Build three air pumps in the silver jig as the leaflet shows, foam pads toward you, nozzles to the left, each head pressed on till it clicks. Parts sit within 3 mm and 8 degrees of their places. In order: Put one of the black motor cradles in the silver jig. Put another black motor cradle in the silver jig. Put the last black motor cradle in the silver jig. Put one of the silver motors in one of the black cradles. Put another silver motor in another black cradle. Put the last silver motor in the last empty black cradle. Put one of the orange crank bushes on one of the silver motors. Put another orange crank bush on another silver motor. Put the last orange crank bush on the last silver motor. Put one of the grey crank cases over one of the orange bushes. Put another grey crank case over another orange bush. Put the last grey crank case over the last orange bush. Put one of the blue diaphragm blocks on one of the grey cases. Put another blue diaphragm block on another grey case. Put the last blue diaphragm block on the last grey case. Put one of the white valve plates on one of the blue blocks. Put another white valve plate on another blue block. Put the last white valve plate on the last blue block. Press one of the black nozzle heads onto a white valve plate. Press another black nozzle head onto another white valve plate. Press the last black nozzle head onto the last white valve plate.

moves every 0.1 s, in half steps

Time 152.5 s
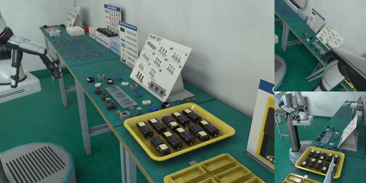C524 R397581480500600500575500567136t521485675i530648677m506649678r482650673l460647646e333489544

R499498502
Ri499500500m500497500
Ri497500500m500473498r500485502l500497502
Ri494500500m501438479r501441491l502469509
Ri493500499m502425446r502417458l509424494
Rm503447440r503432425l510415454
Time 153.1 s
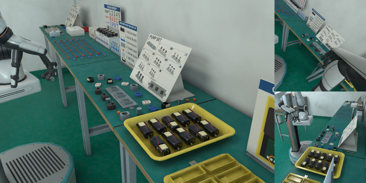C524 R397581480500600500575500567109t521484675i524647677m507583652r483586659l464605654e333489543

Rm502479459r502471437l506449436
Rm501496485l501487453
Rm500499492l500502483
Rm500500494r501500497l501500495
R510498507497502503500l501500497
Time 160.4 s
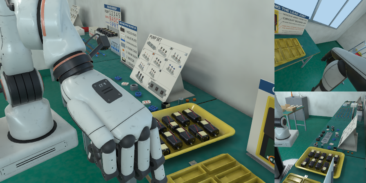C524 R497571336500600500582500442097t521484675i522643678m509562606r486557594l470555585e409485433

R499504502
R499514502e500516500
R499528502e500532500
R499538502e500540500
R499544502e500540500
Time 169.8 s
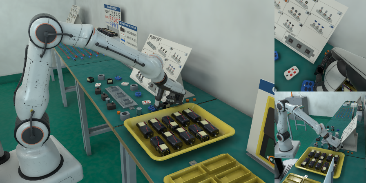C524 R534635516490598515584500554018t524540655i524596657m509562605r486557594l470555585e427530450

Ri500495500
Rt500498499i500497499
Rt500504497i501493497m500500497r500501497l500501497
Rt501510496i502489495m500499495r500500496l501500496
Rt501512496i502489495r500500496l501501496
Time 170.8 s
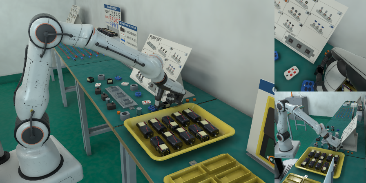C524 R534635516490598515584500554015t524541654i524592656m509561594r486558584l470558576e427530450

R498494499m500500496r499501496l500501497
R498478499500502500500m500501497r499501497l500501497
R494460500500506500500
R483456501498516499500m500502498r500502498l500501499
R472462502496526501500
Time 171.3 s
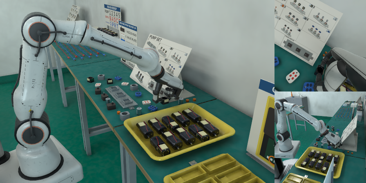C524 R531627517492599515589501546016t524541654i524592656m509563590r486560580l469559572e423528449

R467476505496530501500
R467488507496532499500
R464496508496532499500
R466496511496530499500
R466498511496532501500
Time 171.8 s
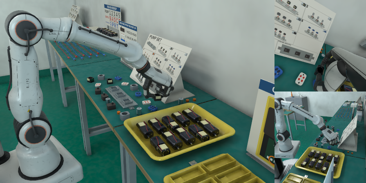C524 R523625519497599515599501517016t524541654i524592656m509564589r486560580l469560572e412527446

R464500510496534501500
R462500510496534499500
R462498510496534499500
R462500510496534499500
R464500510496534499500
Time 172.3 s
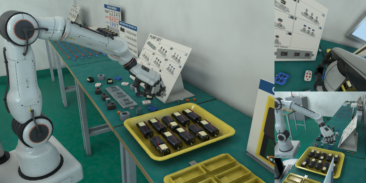C524 R513625521503599513599499483016t524541654i524592656m509564589r486560580l469560572e408526446

R464502510498536501500
R464500510498536501500
R462500510498534499500
R462502510500534500500
R462502510500534500500
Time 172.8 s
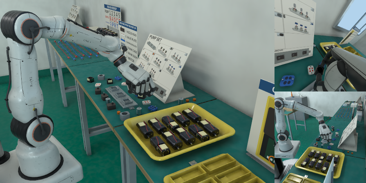C524 R503624524509599512587498451016t524541654i524592656m509564589r486560580l469560572e410527449

R462502510500534500500
R462502510499536502500
R464500510499536502500
R464502510502534501500
R464502510502534501500
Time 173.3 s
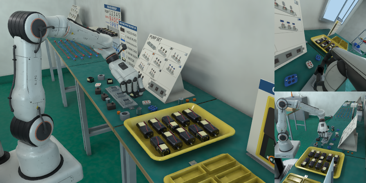C524 R493624527514599510567498425016t524541654i524592656m509564589r486560580l469560572e412528456

R464504510502534501500
R464504508502534501500
R469504506502528501500
R478506504502520501500
R487512502501510502500
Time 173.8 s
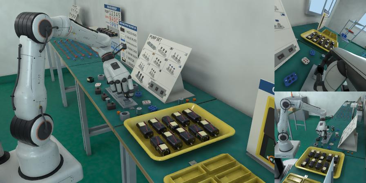C524 R486626529518598508545499411016t524541654i524592656m509564589r486560580l469560572e414529463

R496514501
R501512498
R501508496
R499504498
hold
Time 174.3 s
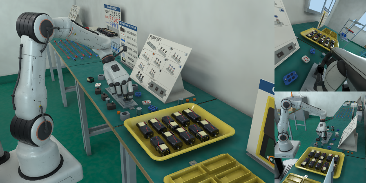C524 R486628529516598508545500411016t524541654i524592656m509564589r486560580l469560572e414530464

hold
R501498498
hold
hold
R501498498
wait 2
R497500495504504501500
R494500492508508502500
R495502494
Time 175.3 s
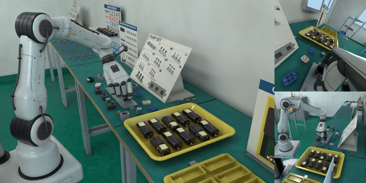C524 R485628529516598511542503409016t524541654i524592656m509564589r486560580l469560572e414529463

R499504496
R499510498502500501500
R499514498
hold
hold
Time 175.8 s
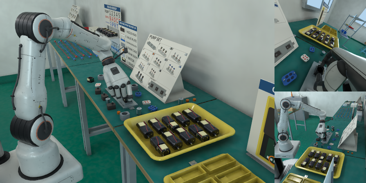C524 R485631529516598512542504409016t524541654i524592656m509564589r486560580l469560572e414529463

hold
R501504498
R501508498
R501506498
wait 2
Rt500506498i501493497
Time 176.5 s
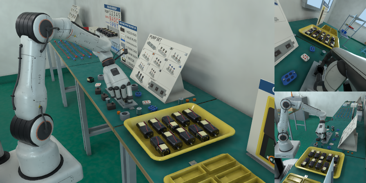C524 R485632529516598512542504409016t524541654i524592656m509564589r486560580l469560572e414530463

Rt499500500i500499500
Rt500499500i500501500
Rt500499500i500502500
Rt500498500i500502500
Rt500497500i500502500
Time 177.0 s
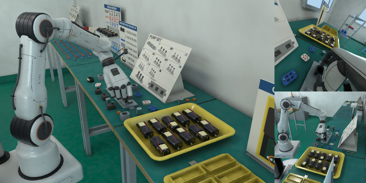C524 R485632529516598512542504409020t524538654i524595657m509564589r486560580l469560572e414530463

Rt500497500i500503500
Rm500499505r500499502l501498503
Rm500498510r500499505l500498504
Rm500498510r500499505l501497508
Rm500500509r500498509l500499505
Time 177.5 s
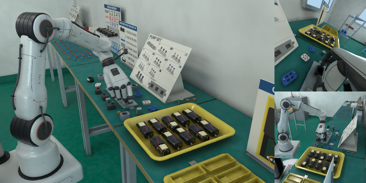C524 R485632529516598512542504409023t524535654i524598657m509561600r486559585l469556579e414530463

Rm500501506l500500504
Rr500499507l501500502
Rm500500502r500500503l501500502
Rr500500502l501500502
R500488500l500500502
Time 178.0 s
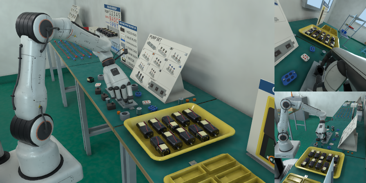C524 R485632529516598512542504409023t524535654i524598657m509562605r486557593l470557583e414530463

R498466501500498500500l500499502
R491452510498490501500
R480454525496480501500l501499501
R472466540494472498500
R468480545494466498500
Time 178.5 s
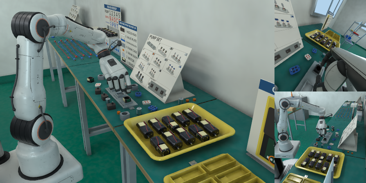C524 R480622535514598511557501418023t524535654i524598657m509562605r486557594l470555585e412529461

R466490546494464498500
R466494546494464500500
R465496548494464500500
R465498548494464500500
R466500546496462501500
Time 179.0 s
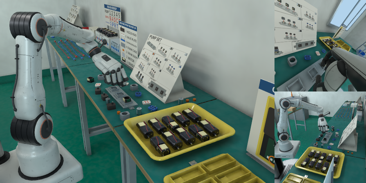C524 R470621549511599507582495442023t524535654i524598657m509562605r486557594l470555585e409529463

R466498544498464501500
R466496544498464499500
R465498548496462499500
R468500547496464501500
R468500547498464501500
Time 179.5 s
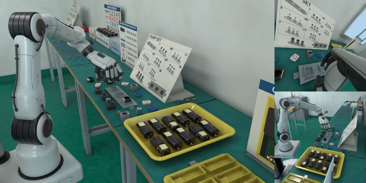C524 R461621562509599505596493474023t524535654i524598657m509562605r486557594l470555585e407529465

R466498544499464502500
R466498544498464501500
R466500546497462503500
R468500547499464504500
R468500545499464502500
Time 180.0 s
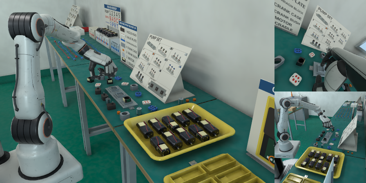C524 R451622575506600503599494509023t524535654i524598657m509562605r486557594l470555585e406530466

R466500544499464502500
R466500546499464502500
R468500547499464504500
R468502547499464504500
R468502547499464504500
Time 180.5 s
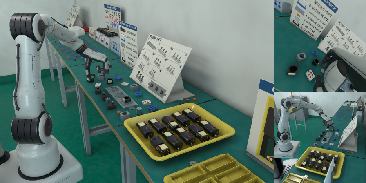C524 R441623588504600501590496543023t524535654i524598657m509562605r486557594l470555585e405531469

R466502546501462504500
R466502546501462504500
R468502545501464504500
R468502547501464504500
R471500542501468502500
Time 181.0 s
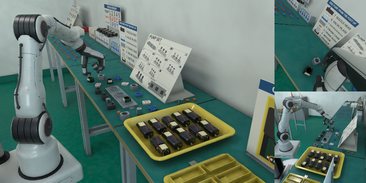C524 R432624601501600499570500571023t524535654i524598657m509562605r486557594l470555585e405532474

R478500531501476502500
R486502521503484503500
R496510507503492503500
R501512498
R501508496
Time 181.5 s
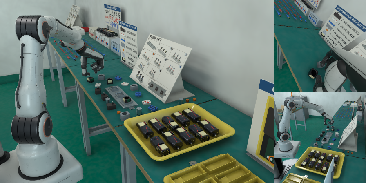C524 R429626605500600500562500578023t524535654i524598657m509562605r486557594l470555585e406534477

R501504498
hold
hold
hold
R488500499500506500500
R477508502500508500500
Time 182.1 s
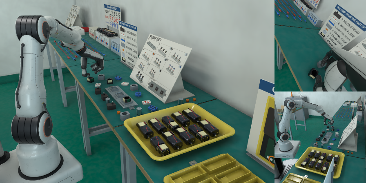C524 R428627605500600500564500577023t524535654i524598657m509562605r486557594l470555585e406534477

R479522500500506500500
R490532497
R496528499
R498518499
hold
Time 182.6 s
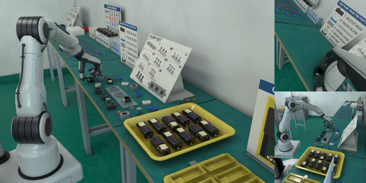C524 R425634606500600500566500575023t524535654i524598657m509562605r486557594l470555585e405535480

R501500496
R501500496i499500500
Rt501503500i500497500
Rt500505500i500495500
Ri501495500
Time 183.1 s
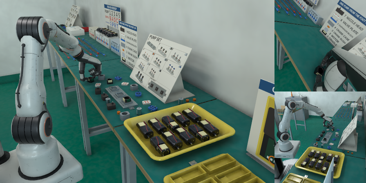C524 R425634606500600500566500575019t524538655i524595657m509562605r486557594l470555585e405535480

Rt500503500i500495500
Ri501495500
Rt500497500i500499500
Rt500502498i501496497m500500498r500500498l500500498
Rt501509497i501491496m500500495r500500496l500500496
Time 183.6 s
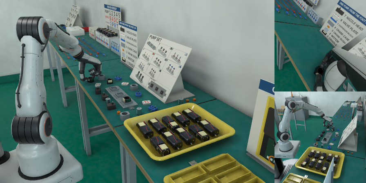C524 R425634606500600500566500575016t524539654i525591656m509562605r486557593l470555584e405535480

Rt501513496i502488495r500500496l501501496
Rt501511496i502490496m500500495r500500496l501501496
Rt501513496i502487495m500500496r500500496l501501496
Rm500500496r500500496
Rm500500496r500501496l500501497
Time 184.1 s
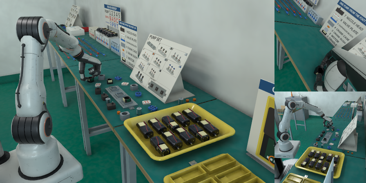C524 R425634606500600500566500575013t524541654i525590656m509562597r486557586l470557577e405535480

R501494498m500500496r499501496l500501497
R503478497500502500500m500500496r499501496l500501497
R507462492m500501496l500501497
R523456478500506500500r500502498l500501498
R540462464499512502500m500502498
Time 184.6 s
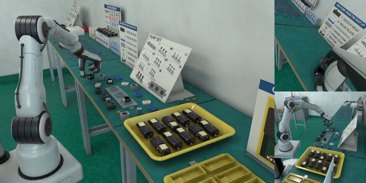C524 R427628604500600500568500574014t524541654i525590656m509563590r486558581l469559573e405534477

R557472448499516502500
R570484437498520501500m500501499r499502499l500501499
R573492436498520499500
R573496434498520499500
R573498434498520501500
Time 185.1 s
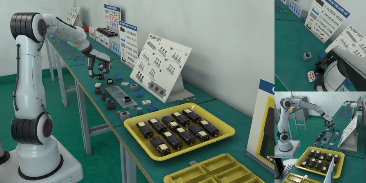C524 R445624588498600500579501561015t524541654i525590656m509564589r485561580l469560572e408530466

R576498433496522501500
R573500434496522499500
R570500437496520499500
R557502448498516499500
R543504460498512499500
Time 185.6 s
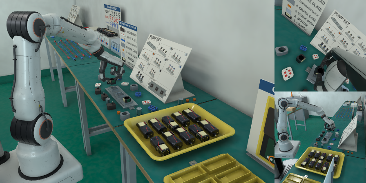C524 R464624571497600499589504545015t524541654i525590656m509564589r485561580l469560572e409528459

R523508480
R506512493
R499512498
R498508499499500498500
hold
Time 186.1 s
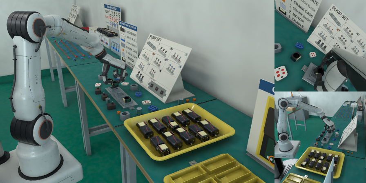C524 R467627569497600498590503543015t524541654i525590656m509564589r485561580l469560572e410528459

R501500498
hold
hold
R495500496
R489502495
R491504495
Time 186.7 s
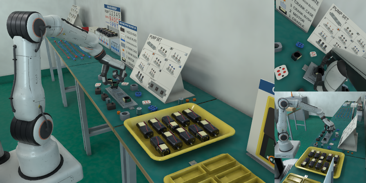C524 R466628569498600498590503543015t524541654i525590656m509564589r485561580l469560572e409528459

R497506497
R499510498
R499512498
R501508498
hold
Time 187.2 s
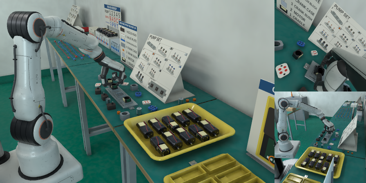C524 R466631568498600498590503543015t524541654i525590656m509564589r485561580l469560572e409528459

hold
hold
R499504498
R499508496
hold
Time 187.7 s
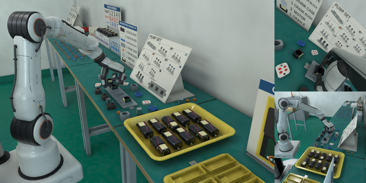C524 R466632568498600498590503543015t524541654i525590656m509564589r485561580l469560572e410528460

hold
R501500498
hold
Rt501509497i502490496
Rt500503499i500497499
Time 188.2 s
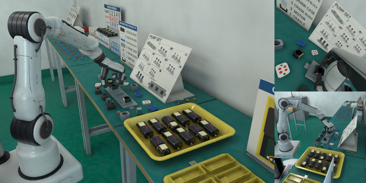C524 R466632568498600498590503543015t524541654i525590656m509564589r485561580l469560572e410528460

Rt500499500i500501500
Rt500499500
Rt500498500i500502500
Rt500498500i500502500
Rt499496501i499504500
Rt499497500
Rt500499500i500503500m500498507r500499502l501498505
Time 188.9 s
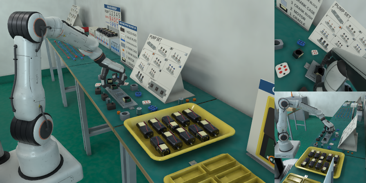C524 R466632568498600498590503543023t524536655i524595656m509564589r485561580l469560572e410528460

Rm500497510r501497509l501496507
Rt500501500i500501500m500498511r501497509l500497508
Rm500500508r501499503l500499505
Rm500501506r500499504l500501504
Rr499500503l501500502
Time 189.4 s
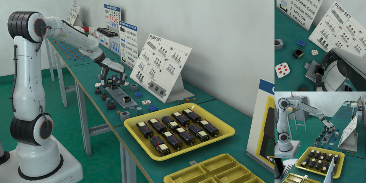C524 R466632568498600498590503543021t524536655i524596656m509562603r487557588l469556581e410528460

Rm500500502r499500503l501500502
R501496498r500500503
R501480498l501499501
R498464501500502500500t500498500i500503500r500500502l501499501
R492458519500506500500t500497500
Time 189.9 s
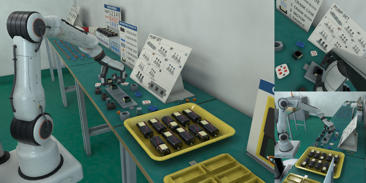C524 R466628569498600498591503542022t524536655i524597657m509562605r486557593l470556584e409528459

R487464538500508500500
R480478561501510498500t500499500
R476492574501514496500
R475500578502514499500
R476502574502514499500
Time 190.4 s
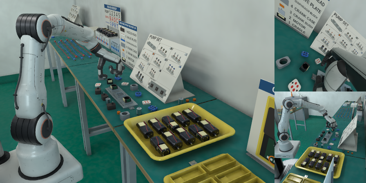C524 R460623586499600499595501532026t524534655i524599657m509562605r486557594l470555584e410532473

R482502555502510499500
R487504536502506499500
R494506515
R497512503
R501510498
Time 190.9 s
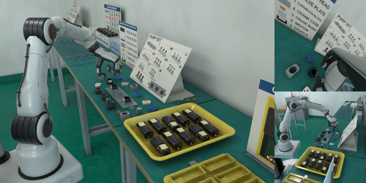C524 R457625595500600500597500526026t524534655i524599657m509562605r486557594l470555584e410536482

R501506498
R501502496
hold
hold
hold
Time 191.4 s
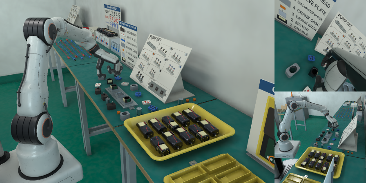C524 R457627595500600500596500526026t524534655i524599657m509562605r486557594l470555584e410536482

R496504507
R491512516
R494526513
R497532503
R500526500
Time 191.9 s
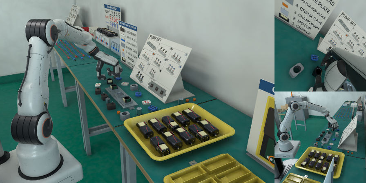C524 R456632598500600500596500526025t524534655i524599657m509562605r486557594l470555584e410538486

R499516498
R499508498
hold
hold
R501496496t501504500i500497500
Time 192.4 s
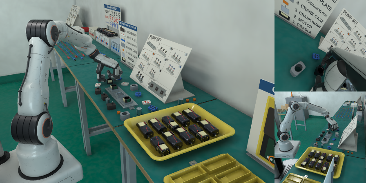C524 R456635598500600500596500526025t524534655i524599657m509562605r486557594l470555584e410539487

Rt501506500i500495500
Ri500495500
Rt500503500i501495500
Ri501495500
Rt500501498i501496498m500500499r500500499l500500499
